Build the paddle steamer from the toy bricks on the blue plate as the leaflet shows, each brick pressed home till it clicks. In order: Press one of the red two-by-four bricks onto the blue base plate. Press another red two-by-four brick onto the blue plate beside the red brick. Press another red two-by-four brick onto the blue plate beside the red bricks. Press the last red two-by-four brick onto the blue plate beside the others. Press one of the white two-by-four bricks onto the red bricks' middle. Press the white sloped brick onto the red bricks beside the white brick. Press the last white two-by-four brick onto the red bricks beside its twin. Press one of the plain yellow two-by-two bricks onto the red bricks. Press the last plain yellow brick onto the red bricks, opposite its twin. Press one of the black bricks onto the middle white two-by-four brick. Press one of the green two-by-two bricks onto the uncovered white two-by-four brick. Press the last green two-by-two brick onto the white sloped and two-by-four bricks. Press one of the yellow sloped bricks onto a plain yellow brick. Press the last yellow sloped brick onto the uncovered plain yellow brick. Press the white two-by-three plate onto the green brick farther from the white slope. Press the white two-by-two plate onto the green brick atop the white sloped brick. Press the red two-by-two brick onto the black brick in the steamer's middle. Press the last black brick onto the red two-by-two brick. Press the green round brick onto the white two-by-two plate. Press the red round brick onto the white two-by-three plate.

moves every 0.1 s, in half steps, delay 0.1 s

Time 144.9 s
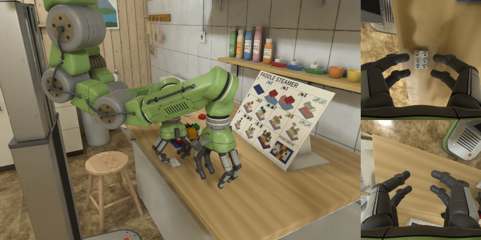C521 R524600405500600500430500571043t519471647i518529647m482529646r482471646e454559430 L493619462500600500591500542042t518529630i518471630m482471631r482529631e433570509

L498522501
L498522501
L498516501
L498510501
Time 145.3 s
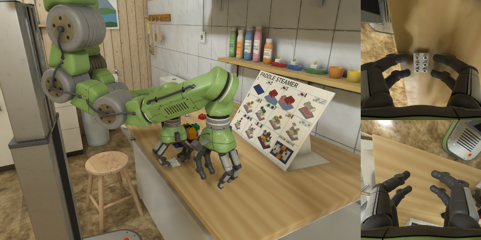C521 R524600405500600500430500571043t519471647i518529647m482529646r482471646e454559430 L493623462500600500591500542042t518529630i518471630m482471631r482529631e433571509

L498504501
hold
hold
Lt500496500i500503500m500503500r500497500
Lt500494500i500505500m500505500r500495500
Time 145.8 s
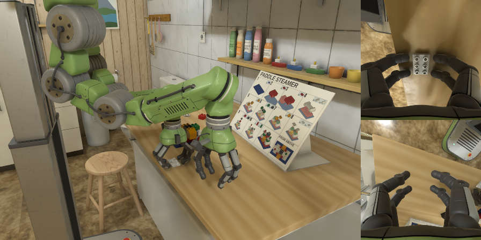C521 R524600405500600500430500571043t519471647i518529647m482529646r482471646e454559430 L493624462500600500591500542042t518529630i518471630m482471630r482529630e433572509

hold
Li500505500m500505500r500495500
Lt500498500i500505500m500505500r500495500
L498500501i500505500r500495500
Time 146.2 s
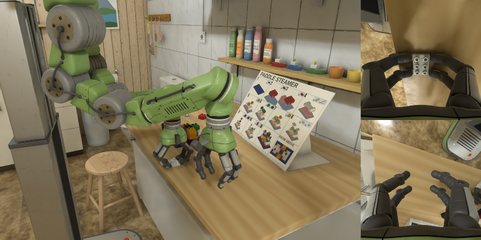C521 R524600405500600500430500571043t519471647i518529647m482529646r482471646e454559430 L493624462500600500591500542032t518524630i518476630m482476630r482524630e433572509

Lt500498500i500500501m500500501r500500501
Lt500500499i500502499m500503499r500497499
Lt500497498i500507497m500508497r500492497
Lt500494497i500512494m500513494r500488494
Lr500488494
hold
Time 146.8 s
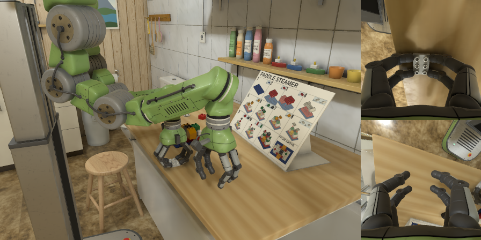C521 R524600405500600500430500571043t519471647i518529647m482529646r482471646e454559430 L493624462500600500591500542026t518522630i518480629m482480630r482521630e433572509

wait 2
L498498501
L498492501
L498484501
L498478501500498500500
L498470504
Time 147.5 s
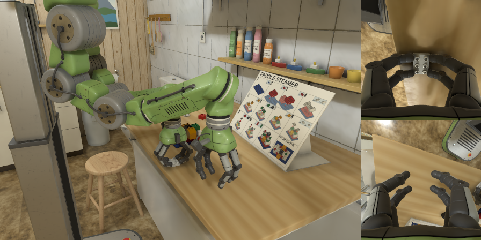C521 R524600405500600500430500571043t519471647i518529647m482529646r482471646e454559430 L493623462500600500591500542026t518522630i518480629m482480630r482521630e433571509

L498462508500494500500
L499440526500474500500
L501424550500450500500
L503426574500424500500
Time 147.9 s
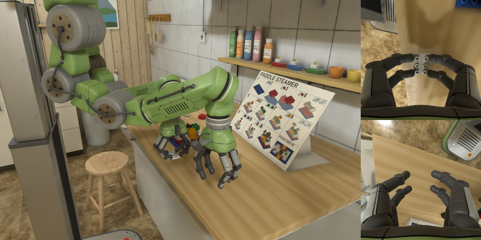C521 R524600405500600500430500571043t519471647i518529647m482529646r482471646e454559430 L493615464500600500587500549026t518522630i518480629m482480630r482521630e433569510

L502442589498408501500
L502460596499402503500
L502474596501400502500
L503486595501402502500
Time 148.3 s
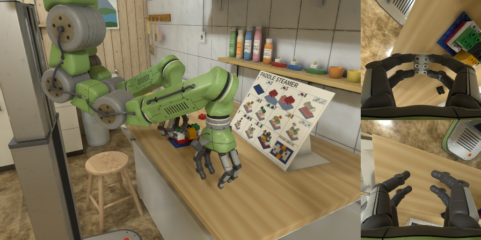C521 R524600405500600500430500571043t519471647i518529647m482529646r482471646e454558430 L494602481501600498544501590026t518522630i518480629m482480630r482521630e430567517

L503496590501406502500
L503506579503418501500
L503514565502432499500
L500522544502456499500
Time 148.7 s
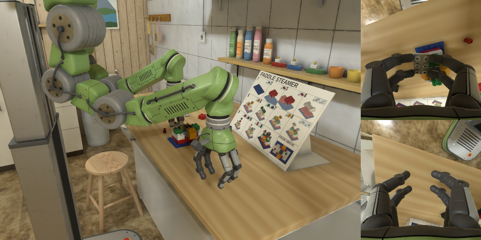C521 R524600405500600500430500571043t519471647i518529647m482529646r482471646e454558430 L495601499501600499479501598026t518522630i518480629m482480630r482521630e427567524

L498520524502478499500
L498512508
L498504504500498500500
hold
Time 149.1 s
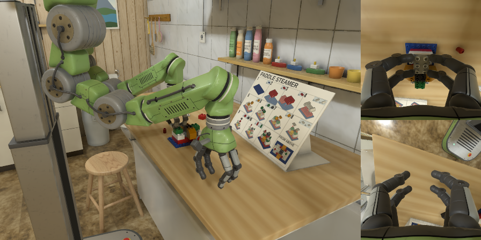C521 R524600405500600500430500571043t519471647i518529647m482529646r482471646e454559430 L495604506502600500459501591026t518522630i518480629m482480630r482521630e425571526

hold
L497506499503500501500
L499512498504500502500
L499512498
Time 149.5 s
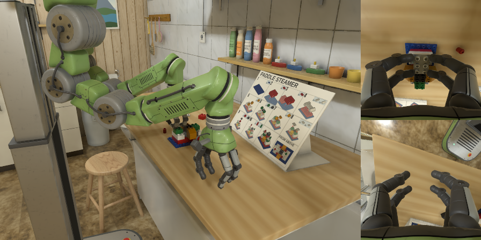C521 R524600405500600500430500571043t519471647i518529647m482529646r482471646e454559430 L495605506501600500458500591026t518522630i518480629m482480630r482521630e425571526

L500508500501500502500e500496500
L498508501e498496501
L497506502
L497508502
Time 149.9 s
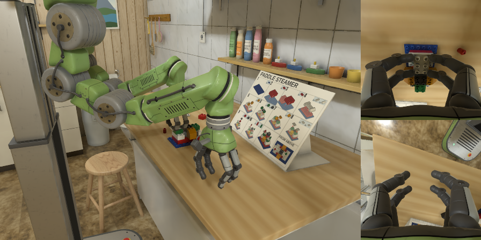C521 R524600405500600500430500571043t519471647i518529647m482529646r482471646e454558430 L495607505500600501458499591026t518522630i518480629m482480630r482521630e426570525

L497512502i500509497
L497514502
L497514502
L497516502
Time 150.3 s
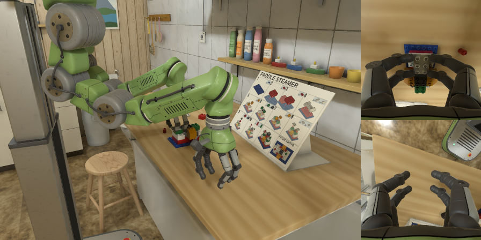C521 R524600405500600500430500571043t519471647i518529647m482529646r482471646e454558430 L495608505500600501458499591026t518522630i518480629m482480629r482522630e426571525

L497518502
Li500510496
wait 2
L495508503t500497499i500505498m500505498r500493498
L495500503t500499500i500501500m500501500r500499500
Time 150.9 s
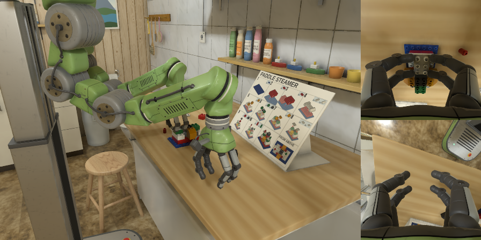C521 R524600405500600500430500571043t519471647i518529647m482529646r482471646e454558430 L495608505501600501458499591026t518523629i518480629m482480629r482522629e426572525

L497500502t500501500i500499500m500499500r500501500
Lt500502500i500498500m500498500r500502500
L495500503t500503500i500497500m500497500r500503500
Re500502500 L495498503t500504500i500497500m500497500r500503500e495492503
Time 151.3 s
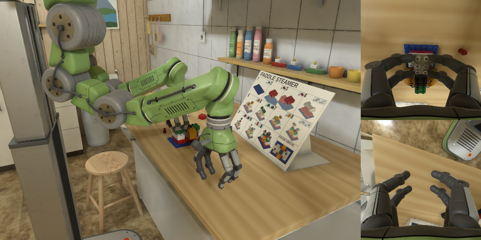C521 R524600405500600500430500571043t519471647i518529647m482529646r482471646e454558430 L495608505500600501458499591028t518523629i518480629m482479629r482523629e426571525

L496486505i500496500m500496500r500503500
L499474510499496498500r500501500
L503468537500482500500i500497501m500497501r500501501
L508466567500468500500t500501501i500497501m500497501r500502501
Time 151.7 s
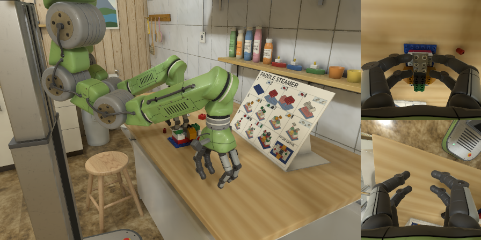C521 R524600405500600500430500571043t519471647i518529647m482529646r482471646e454558430 L495606506500600501458499591035t518527629i518476629m482476629r482526629e425569526

L511472595500454500500t500502501i500496501m500497501r500503501
L513482612500446500500i500497501m500497501
L515492618500442500500
L514498621500442500500
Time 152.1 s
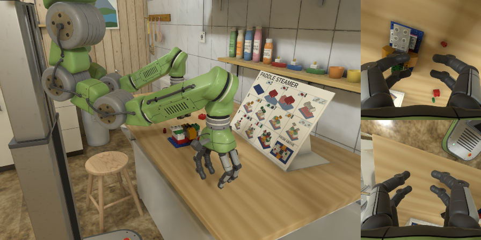C521 R524600405500600500430500571043t519471647i518529647m482529646r482471646e454558430 L497600524500600501432499574041t518529630i518472630m482472630r482528630e426565530

L514504621500442500500
L515506618502442499500
L515512618502442499500
L515516618502442499500
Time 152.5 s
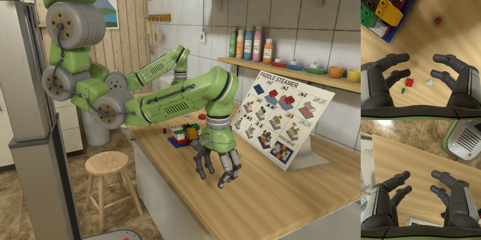C521 R524600405500600500430500571043t519471647i518529647m482529646r482471646e454558430 L500601549499600499408500539042t518529630i518471630m482471631r482529630e430566537

L515522618502442499500
L514526617502444499500
L512536610502446499500
L511542600503450498500
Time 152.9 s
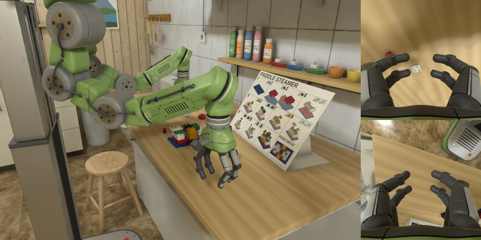C521 R524600405500600500430500571043t519471647i518529647m482529646r482471646e454558430 L503605571499600499400499503042t518529630i518471630m482471631r482529630e437569546

L510548577503462498500
L507548553503474498500
L503538526502486499500
L500526509501494497500
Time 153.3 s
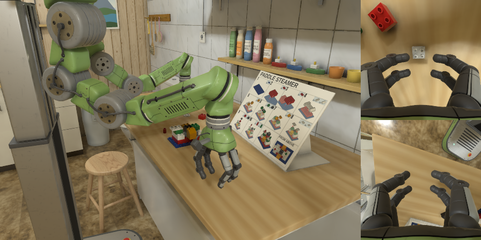C521 R524600405500600500430500571043t519471647i518529647m482529646r482471646e454558430 L505615591499600499405499470042t518529630i518471630m482471631r482529630e441572554

L500512500
hold
hold
hold
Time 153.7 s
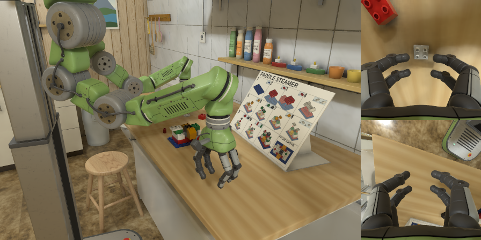C521 R524600405500600500430500571043t519471647i518529647m482529646r482471646e454558430 L506619592500600499405500467042t518529630i518471630m482471631r482529630e441573554

L498500501
L498502501
L497510499
L497520499
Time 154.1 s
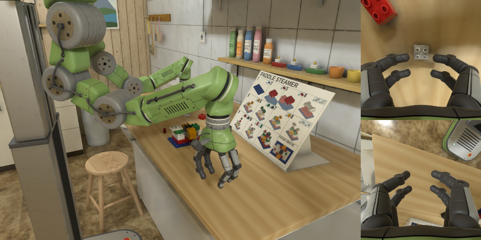C521 R524600405500600500430500571043t519471647i518529647m482529646r482471646e454558430 L506619592500600500405500468042t518529630i518471630m482471631r482529630e441573554

L497522499
L498518501
L497514499
L497508499
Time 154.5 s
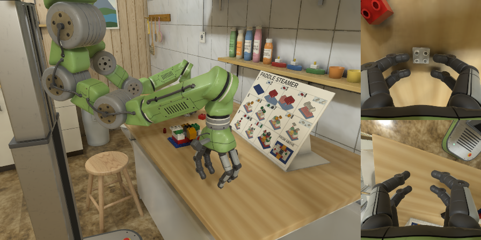C521 R524600405500600500430500571043t519471647i518529647m482529646r482471646e454558430 L506624592500600499405500468042t518529630i518471630m482471631r482529630e440574554

L499502498
hold
hold
Lt500495500i500502500m500502500r500498500
L497502499t500493500i500505500m500505500r500495500
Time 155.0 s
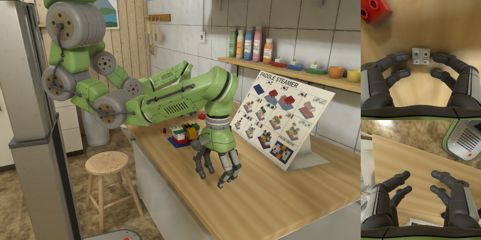C521 R524600405500600500430500571043t519471647i518529647m482529646r482471646e454558430 L506624592500600500405500468042t518529630i518472630m482471630r482529630e440574553

hold
Li500505500m500504500r500496500
Li500504501m500504501r500496501
Li500504501m500504501r500496501
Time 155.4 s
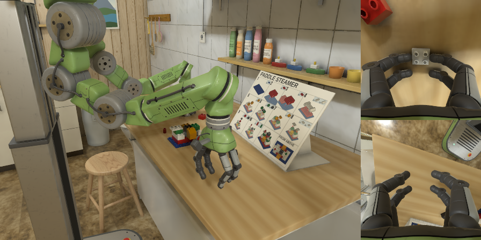C521 R524600405500600500430500571043t519471647i518529647m482529646r482471646e454558430 L506624592500600500405500468031t518523630i518476630m482476630r482524630e440574553

Lt500504501i500499501m500504501r500496501
Li500499500m500505500r500495500
Lm500505500r500495500
Lt500501500m500505500r500495500
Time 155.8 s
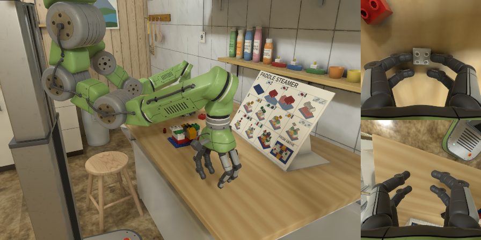C521 R524600405500600500430500571043t519471647i518529647m482529646r482471646e454558430 L506624592500600500405500468031t518525631i518478631m482480631r482520631e440574553

Lm500505500r500495500
Lm500505500r500495500
Lm500505500r500495500
Lm500505500r500495500
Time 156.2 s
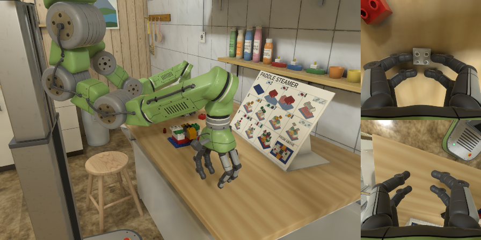C521 R524600405500600500430500571043t519471647i518529647m482529646r482471646e454558430 L506624592500600500405500468032t518525630i518477630m482486630r482514630e440574553

Lm500505500r500495500
Lm500505500r500495500
Lm500505500r500495500
Lt500496500i500501500m500500501r500500501
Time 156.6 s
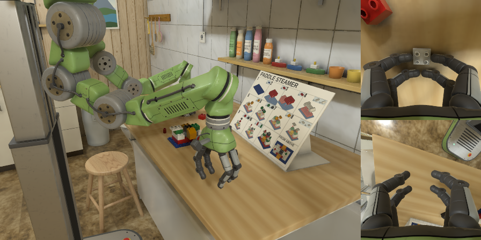C521 R524600405500600500430500571043t519471647i518529647m482529646r482471646e454558430 L506624592500600500405500468032t518525630i518477630m482492630r482508630e440574553

Lt500493499i500504499m500503498r500497498
Lt500491498i500508497m500506496r500494496
Lt500493498i500509497m500507496r500493496
Lt500494498i500509497
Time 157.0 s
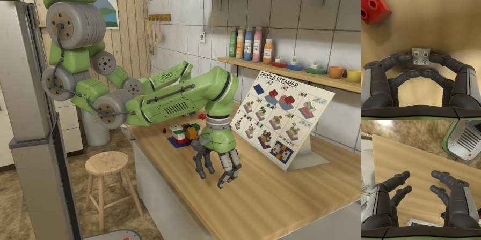C521 R524600405500600500430500571043t519471647i518529647m482529646r482471646e454558430 L506625592500600500405500468026t518521630i518478630m482494629r482506629e440574553

hold
Lt500494498
Li500508498
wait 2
R501488506500498500500 L498498501
R506476519500496500500 L498492501
R516472548500488500500 L498486501
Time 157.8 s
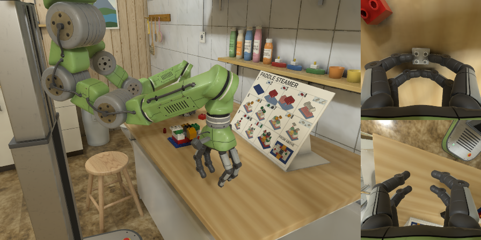C521 R524598406500600500429500571043t519471647i518529647m482529646r482471646e454558430 L506624592500600500405500468025t518520630i518479630m482494629r482506629e440574553

R526474577500478500500e513472518 L500482500e504498500
R533480599500472500500 L499474498e506496503
R536488611500470500500 L499464494500502500500e507494501
R538496614500470500500 L503444473500514500500
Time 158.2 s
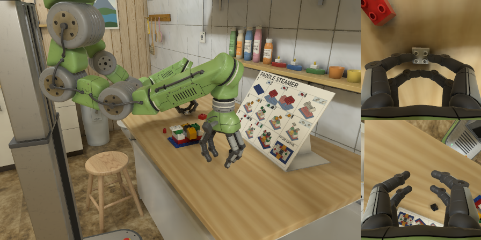C521 R530594422500600499419500559043t519471647i518529647m482529646r482471646e456553433 L506620592500600500405500468025t518520630i518478631m482494629r482506629e441574554

R540502615502468499500 L507432448501530502500i500509496
R541508612502468499500 L513434419500546500500
R541514612502468499500 L515444397500556500500
R540520611502468499500 L517456384499562503500
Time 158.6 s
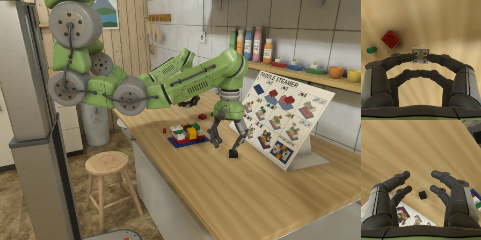C521 R539595447499600499408500539043t519471647i518529647m482529646r482471646e464553439 L508607580501600500400501492025t518520631i518479631m482494629r482506629e442571550

R538526612503470498500 L518466382499566503500
R535536606503472498500 L518476379498568501500
R532544597503474498500 L517482380498568501500
R525550573502480496500 L517488380498568501500
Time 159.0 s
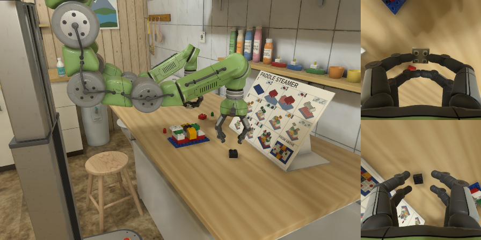C521 R547602470499600499402499518043t519471647i518529647m482529646r482471646e473553448 L513601555500600501408500538025t518520631i518479631m482494629r482506629e442567541

R517552550502486496500 L518492379498568501500
R508542526 L517500380498568501500
R502528508 L515506385497564499500
R500514500 L513516405497552499500
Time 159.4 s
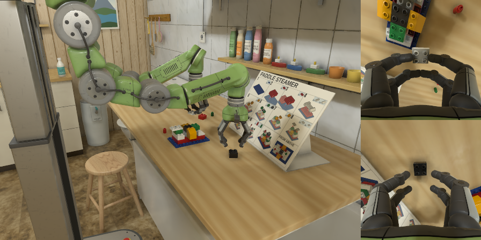C521 R550611479499600500400499509042t519471647i518529647m482529646r482471646e478556453 L517600530500600501437499577025t518520631i518479631m482494629r482506629e444564532

R499504498502498499500 L509520428497540499500
L505522456497526499500
L501520481499512498500
L500512496
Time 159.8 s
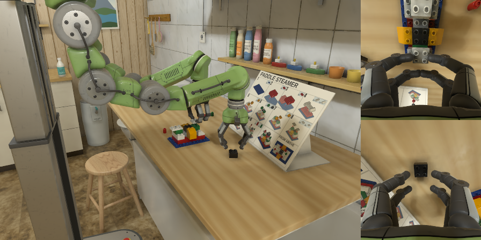C521 R550613479500600500400500508042t519471647i518529647m482529646r482471646e477557453 L519604517499600500458500591025t518520631i518479631m482494629r482506629e447565526

L497502499
Le490448503
hold
Le495460503
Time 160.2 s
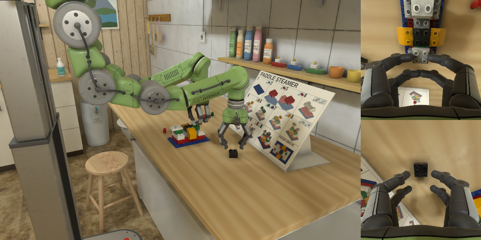C521 R550613479500600500400500508042t519471647i518529647m482529646r482471646e477557453 L519605516500600500459500591025t518520631i518479631m482494629r482506629e446566526

hold
L498500501
L497502502498500497500
L497504502
L497506502
L498506501499502498500
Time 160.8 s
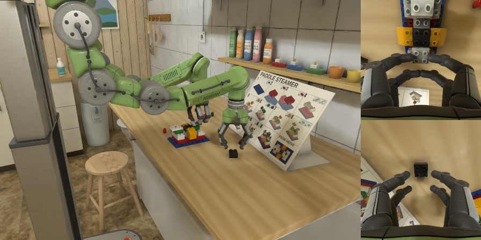C521 R550613479500600501400500508042t519471647i518529647m482529646r482471646e477557453 L519606517501600499459502591025t518520631i518479631m482494629r482506629e445568526

L498506501
L497508499
L497510499
L498514501
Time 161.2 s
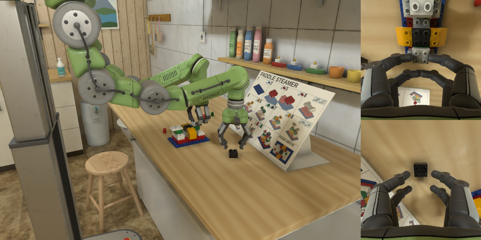C521 R550613479500600500400500508042t519471647i518529647m482529646r482471646e477557453 L519607517502600498460502591025t519520630i518479630m482494629r482506629e445568527

L497516502
L497514502
L497516502
hold
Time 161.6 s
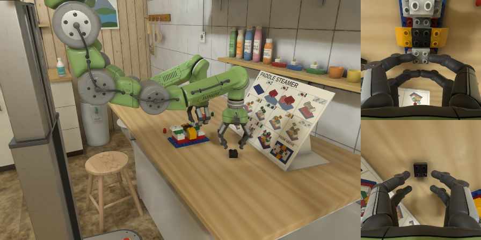C521 R550613479500600500400500508042t519471647i518529647m482529646r482471646e478557453 L519608517502600498460502591025t519520630i518479630m482494629r482506629e445569527

L496516500
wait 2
L496506500t500496500i500506499m500505498r500495498
L497500502t500499500i500502500m500502499r500498499
Lt500501500i500499500m500499500r500501500
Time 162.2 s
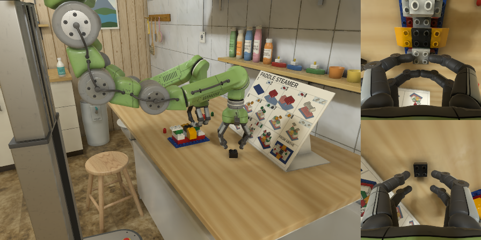C521 R550613479500600500400500508042t519471647i518529647m482529646r482471646e478557453 L519608516502600498460503591026t518520629i518479629m482494630r482506630e445569527

Lt500502500
Lt500503500i500498500m500498500r500502500
L497498499t500503500i500497501m500498500r500502500
L497486499t500505500i500494501m500493500r500507500
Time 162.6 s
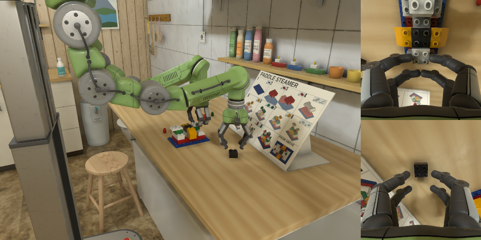C521 R550613479500600501400500508042t519471647i518529647m482529646r482471646e477557453 L520608517502600498460502591029t518522629i518477629m482492630r482507630e445569527

L499472507502498499500t500508501i500488505m500482500r500518500
L504464535502492496500t500505502i500491503m500482501r500518501
L511462567503486494500t500503502m500486501r500514501
L516472597505482493500t500500501i500499499m500493500r500508500
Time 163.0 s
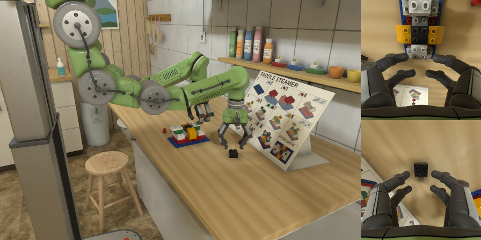C521 R550613479500600501400500508042t519471647i518529647m482529646r482471646e477557453 L520604519503600500457502590046t519529630i518468633m482478630r482521630e445567527

L519484614507478492500i500502498
L522494619508476491500t500499499i500503498m500498500r500502500
L523502621508476491500i500504499
L522512619508476491500
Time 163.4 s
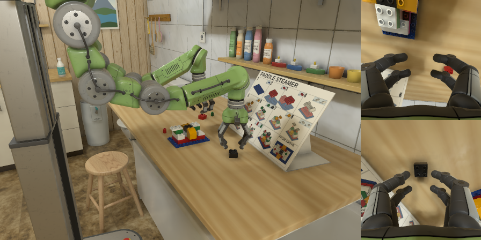C521 R550613479500600501400500508042t519471647i518529647m482529646r482471646e477557453 L524600542509600504444501583045t519529631i518468631m482472630r482529630e447566534

L521520617508476491500
L520530611509478492500
L518540600509480492500
L513546580509484492500
